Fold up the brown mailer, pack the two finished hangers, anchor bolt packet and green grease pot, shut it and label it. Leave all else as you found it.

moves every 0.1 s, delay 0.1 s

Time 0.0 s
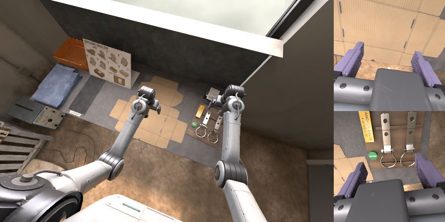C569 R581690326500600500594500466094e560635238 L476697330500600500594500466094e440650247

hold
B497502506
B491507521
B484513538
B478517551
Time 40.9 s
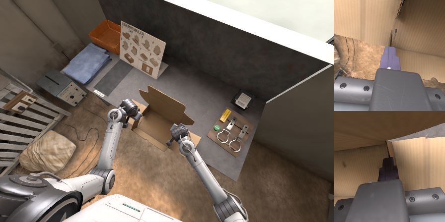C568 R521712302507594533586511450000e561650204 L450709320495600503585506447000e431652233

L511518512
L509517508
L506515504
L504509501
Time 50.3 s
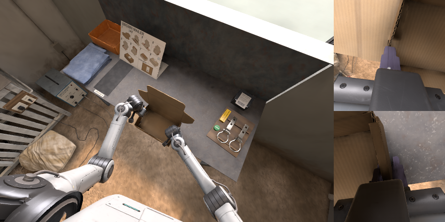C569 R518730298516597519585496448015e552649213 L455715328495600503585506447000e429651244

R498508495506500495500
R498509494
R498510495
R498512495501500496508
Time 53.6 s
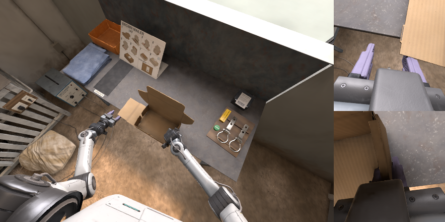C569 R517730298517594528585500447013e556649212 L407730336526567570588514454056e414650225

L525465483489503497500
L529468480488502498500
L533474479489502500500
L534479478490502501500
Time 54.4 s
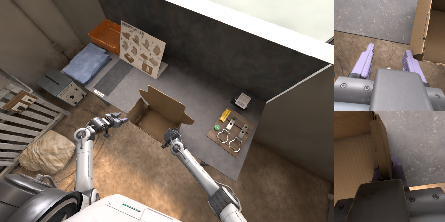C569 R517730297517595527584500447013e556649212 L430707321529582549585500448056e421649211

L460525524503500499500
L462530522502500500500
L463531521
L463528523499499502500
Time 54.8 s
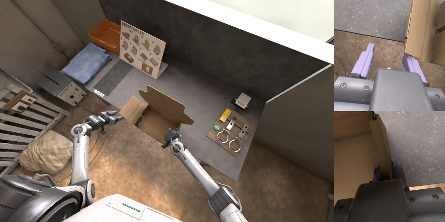C569 R517730298517594528585500447013e556649212 L416717330530581550585500448056e413649222

L468518527496499503500
L478507533492500503500
L498503538489500505500e497492552
L516503539488500508500e510493551
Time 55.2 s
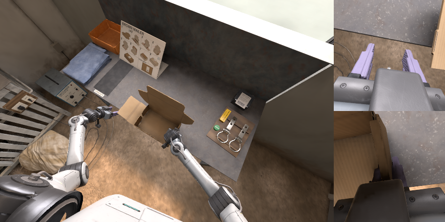C569 R517730298517594528585500447013e556649212 L403725342528585545585500448056e404647240

L527502535488500508500
L526500530490500506500
L516500517
L505500504498500502500
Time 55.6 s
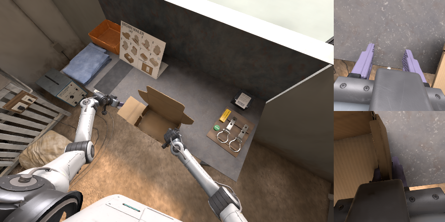C569 R517730298517594528585500448013e556649212 L412726359519593530585500448056e409643261

L500501497499500501500
hold
hold
hold
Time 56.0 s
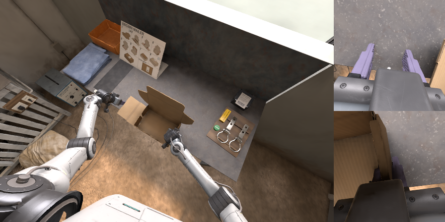C569 R517730298517594528585500448013e556649212 L414726360518594529585500448056e410642263

L499501498
L499502497
hold
L499501499
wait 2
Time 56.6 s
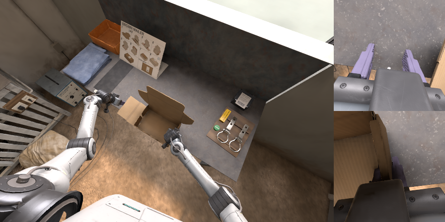C569 R517730298517594528585500448013e556649212 L413726359518594529585500448056e410643263

L507492497
L515484494
L518480491500500500500
L516476490
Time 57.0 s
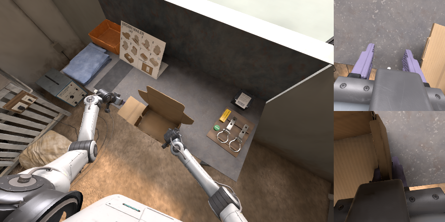C569 R517730298517594528585500448013e556649212 L418722358518594529585500448056e412644260

L520474487
L526474484
L529476481
L532478480
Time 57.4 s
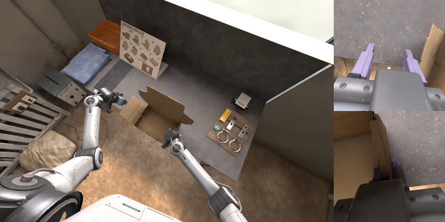C569 R517730297517595528585500448013e556649212 L427710352518594529585500448056e417648253

L535482478
L538487476
L539495476
L537501477
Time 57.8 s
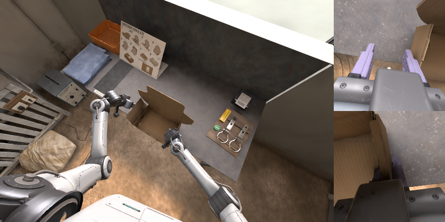C569 R517730298517595528585500448013e556649212 L443702343517594529586500448056e427651244

L533506478
L529511481500500500497
L523517485
L519521488500501499491
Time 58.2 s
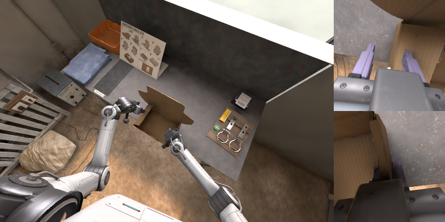C569 R517730297517595528585500448013e556649212 L457705335517594530586501448055e426652235

L514523491
L508524493499500500495
L503524496
L499525498498500501500
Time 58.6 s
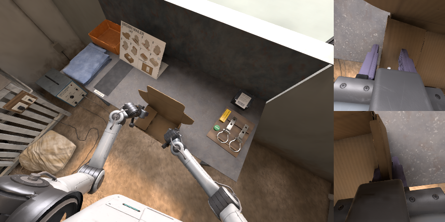C569 R517730297517595527585500447013e556649212 L462714332517594529586500448041e420651234

L499527498496500502500
L500526498495500503500
L499525499496500503500
L499523499496500503503
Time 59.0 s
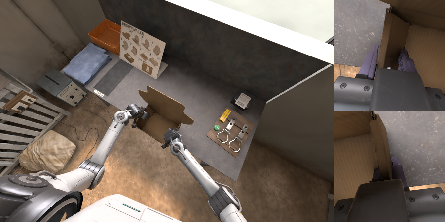C569 R517730297517595528585500447013e556649212 L462725331515596524585499448042e420651238

L498515499
L498505500499500501477
L495501501501500502500
L493500504501500502460
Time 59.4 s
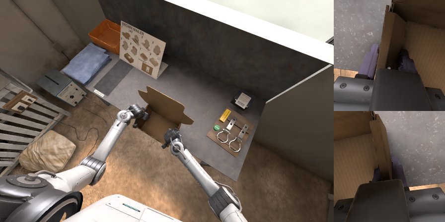C569 R517730297517595528585500448013e556649212 L462730331513597521585500448045e420651242

L492499504501500502460
L494499503501500501460
L493500503502500502463
L495501502502500504500
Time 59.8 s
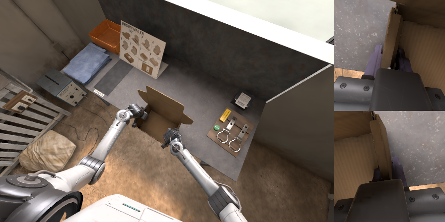C569 R516730298517595528585500448013e556648212 L460730332512597521585501448023e419650243

R502505498
hold
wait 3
L501502499501499506500
L500502499500499509500
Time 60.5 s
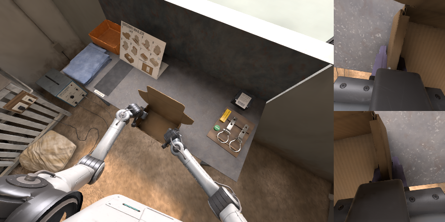C569 R517730297517595528585500448013e556649212 L459730333511597522585502448014e419650243

L499503498499499509500
hold
hold
L501503497503500500500
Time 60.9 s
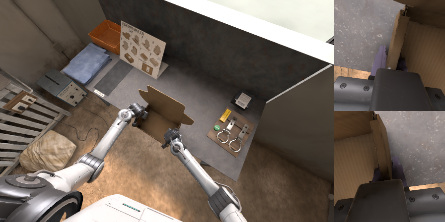C569 R517730297517595528585500447013e556649212 L459730334506597522585507448016e418650245

L501505497506500496500
L502506498509500494500
L502508497510500494504
L500508496508500496500
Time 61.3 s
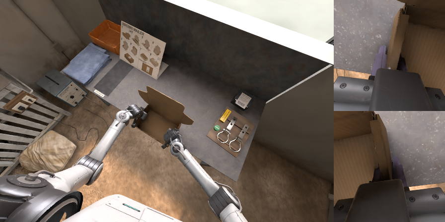C568 R517730297517594528585500448013e556649212 L459730334513596526585503448015e417650242

L499509495506500499504
L499511495
L499513495504499500508
L499514494
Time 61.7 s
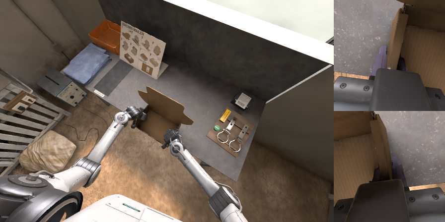C568 R517730297517594528585500448013e556649212 L460730334516594529585502447014e415650241

hold
hold
hold
hold
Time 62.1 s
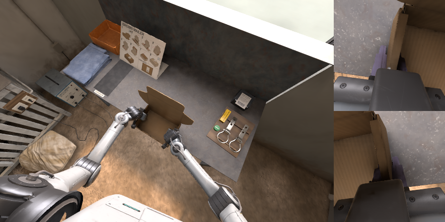C568 R517730297517595528585500448013e556649212 L460730334515594530585503448015e415650241

R502502498 L499509493502499499490
R502500500 L498505493501499498500
R501499500 L498502494500499498500
R502498501 L499499496
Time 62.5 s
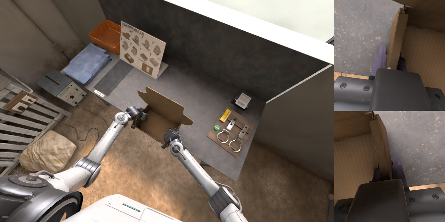C569 R517730298517594529585500448013e556649212 L459730334516594529585501448014e415650240

L500499497500501499500
R503498502 L502499500
R510495507 L510496506
R520493512 L521492511
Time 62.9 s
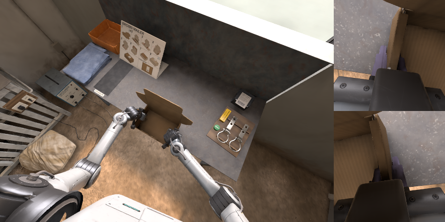C569 R517729298518594529586500449013e557648212 L459730333518594529586500449014e416650240

R531494517 L531494517
R537498520 L537498520
R539500521 L539500521
R539500521 L539500521
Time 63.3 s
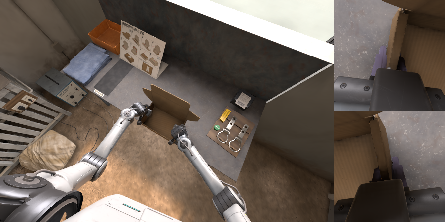C569 R529727304518594529586500449013e561648212 L471728340518594529586500448013e423650248

R538500521500502500500 L538500521
R535501520 L536501520
R527505515 L528504515
R518508509500502500523 L518507509500501500523
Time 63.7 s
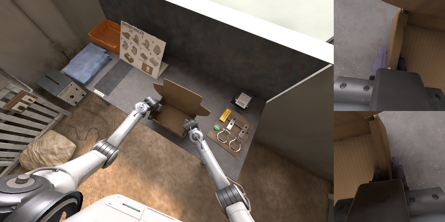C569 R546728313518594529586500448013e563646216 L488728349518594529585500448013e434647260

R508505503 L508506503
R502501501 L502502500
hold
hold
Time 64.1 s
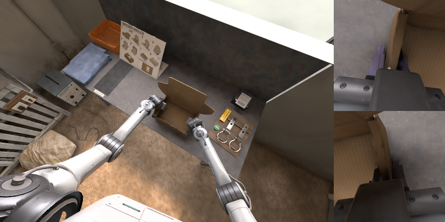C569 R551730316517594529585500448013e563646218 L493729351518594529585500447029e439645265

L500501500
hold
hold
hold
hold
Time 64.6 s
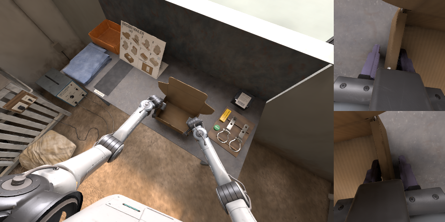C569 R551730316518594529585500447036e563645218 L493730351518594529585500447036e439645265

R500497499 L499497499
R496480494 L496479493
R493462487 L493459487
R492454483 L489451486500502500500
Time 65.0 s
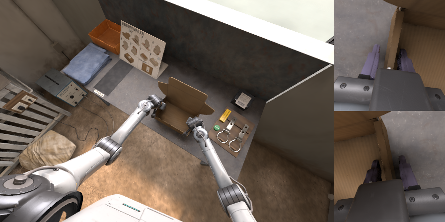C569 R549723314518594529585500447036e564646216 L492723349518594529585500447036e437646262

R496455483499500500505 L487453490500505501500
R511465480497501502500 L486464499501511504500
R528477475495502503511 L486476507501516505503
R538486472495503503500 L487484511500517506500
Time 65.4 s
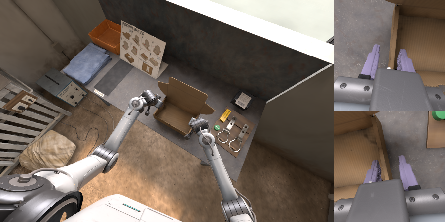C569 R552706305516595527584501446040e567649205 L486705346518594528578504437036e433649254

R541490472495503504506 L488488513500518506505
R543493474495503504500 L487490513501518506500
R544494477494504503503 L486490513501518505504
R547495486495504503500 L486490513500518505500
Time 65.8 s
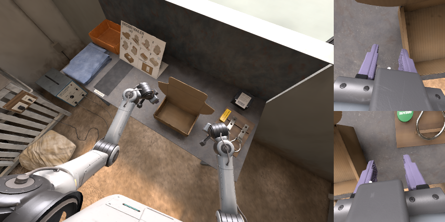C569 R570701293512597519582502442056e560651194 L480700352517596524557510419042e434647260

R549497498496503503500 L488489514500518506500
R547500511497502501500 L488489514501518506500
R545502521497502500500 L487489513501517505503
R544503525 L486490513501517506500
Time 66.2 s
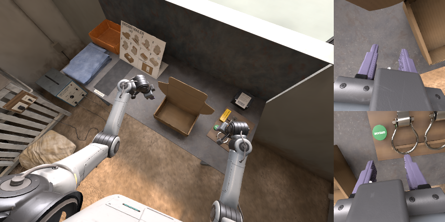C569 R591701294509599513579501439056e556651200 L475695358515597521532515406045e435643268

R544504526498501500500 L486490513501518506500
R542508524498502501500 L487490513500518505500
R538514522 L488490512500516505500
R525527514e526485520 L492494507500510504500
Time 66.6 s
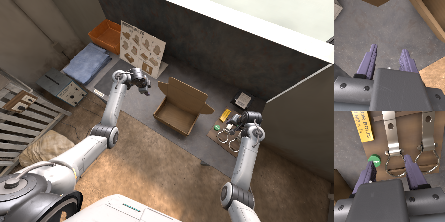C569 R610704305507599510578500437056e567645216 L469691363512598518504518402045e434639276

R511536506e519490511 L497499501500504501503
R503526499 L499501499500500500500
R499510499500500500500
hold
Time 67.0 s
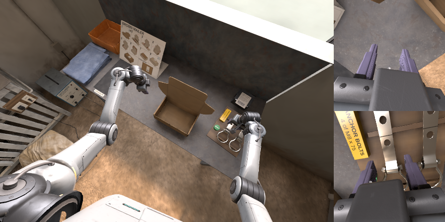C569 R615715308507599509578500437056e575640223 L467690364511598518498518402045e434637279

L501500500500500500503
hold
hold
hold
hold
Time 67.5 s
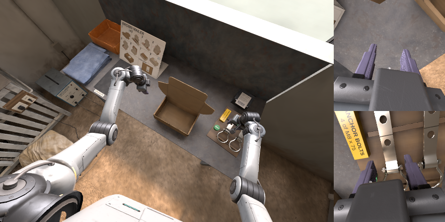C569 R614715308507599509578500437056e575640223 L468690365511598518498518402048e434637279

R500500500
R500500501 L500500501
hold
R499500501 L500499501
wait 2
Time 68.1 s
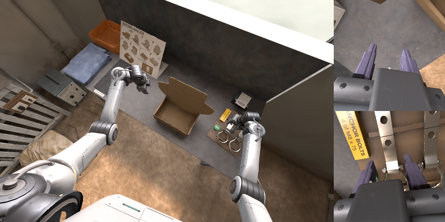C569 R614715308507599509578500437056e575640223 L468689365511598518498518402048e434637280

hold
R501500500
R502500499500501500500 B500500502
R504500497 B499500504
R504500495500501500500 B499500505
R506500494500501500500 B499500507
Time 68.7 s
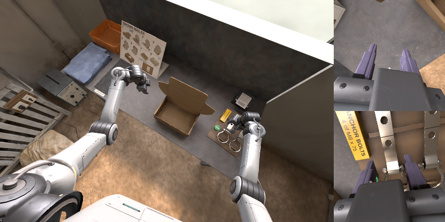C569 R615715308508599509577500436056e575640223 L468689365511598518498518402048e434637280

R508500493500502500500 B499500509
R509500492500503500500 B498500511
R510501490 B498501512
R511500489500502500500 B497501514
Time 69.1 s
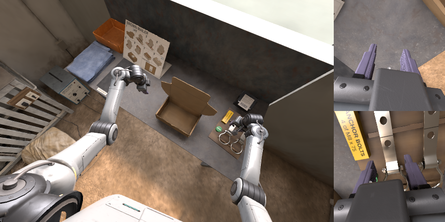C569 R618715304508599509575500434056e576641221 L468689365511598518498518402048e434637280

R513499489500503500500 B497501516
R514500487500504500500 B497501517
R515501485500504500500 B497501518
R515500484500504500500 B497501519
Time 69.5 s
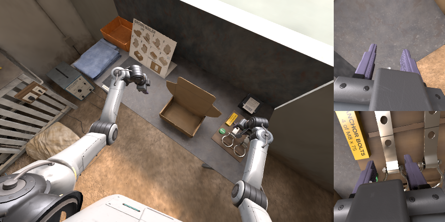C569 R624715299508599509572500431056e577642218 L468689365511598518498518402048e434637280

R515500483500504499500 B497501520
R516500482500504499500 B496501521
R517500481500504500500 B496501522
R517500480500505500500 B496501523
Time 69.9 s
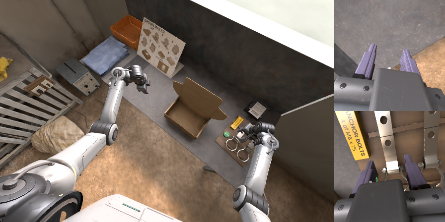C569 R631715292509599508568500426056e577643213 L468689365511598518498518402048e434637280

R517500480500505500500 B496501523
R516500479500505500500 B496502523
R517500478500505500500 B496502524
R516500478500504500500 B496502524
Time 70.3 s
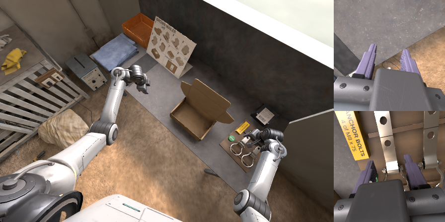C569 R638715283510599508562500422056e578644209 L468689365511598518498518402048e434637280

R516500478500504500500 B496502524
R515500477499505500500 B497502523
R514500477499505500500 B497502523
R515500479500505500500 B496501522
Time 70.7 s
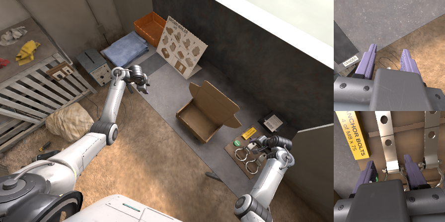C569 R645715272510599507556500417056e579645205 L468689365511598518498518402048e434637280

R514500478500504500500 B496501522
R513500477500504500500 B497502521
R511500480500504500500 B497502520
R510500482500504500500 B497502519
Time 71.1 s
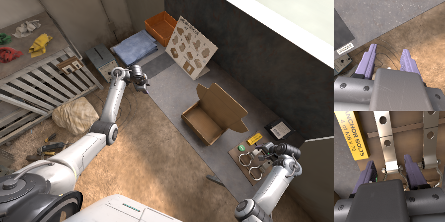C569 R651715262510599506551500414056e579645202 L468690365511598518498518402048e434637280

R510500481500503500500 B497501518
R509500482500503500500 B497501517
R508500485500503500500 B497501515
R507500486500503500500 B498501514
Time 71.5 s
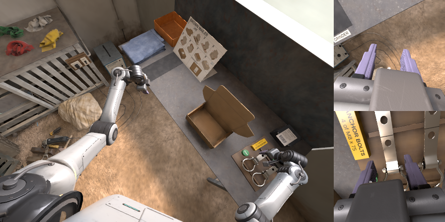C569 R656715254511599506546500411056e579646199 L468689365511598518498518402048e434637280

R506500487500503500500 B498501512
R505500489 B498501510
R504500490500502500500 B499501509
R504500492 B499501507
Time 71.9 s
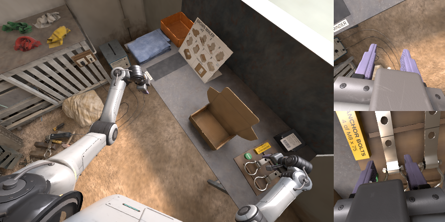C569 R658715249511599505543500410056e579646197 L468689365511598518498518402048e434637280

R503500496 B499500505
R502500497 B499500503
R501500498
hold
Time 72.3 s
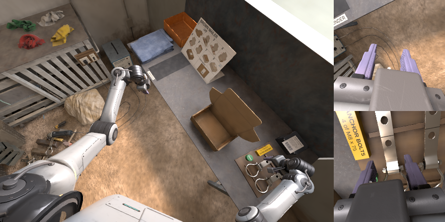C569 R659715246511599505541500409056e579646196 L468689365511598518498518402048e434637280

hold
hold
R500512500
R499523501
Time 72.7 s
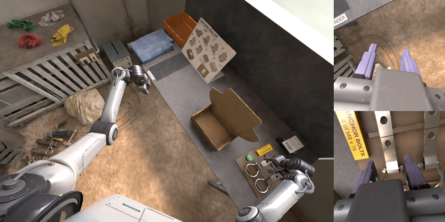C569 R660716246511599505541500409056e579646196 L468689365511598518498518402048e434637280

R499526500
R500524500
R500520500
R500515500
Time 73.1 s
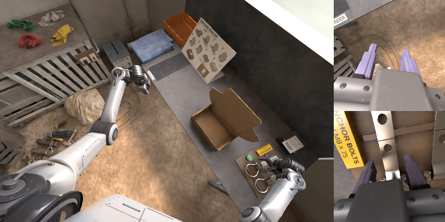C569 R659727246511599505541500409056e582645196 L468689365511598518498518402048e434637280

R500508500
hold
R500500500
R500500500500501500472
hold
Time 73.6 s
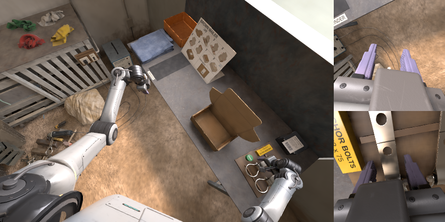C569 R659730246511599505541500409056e584644197 L468689365511598518498518402048e434637280

hold
hold
hold
hold
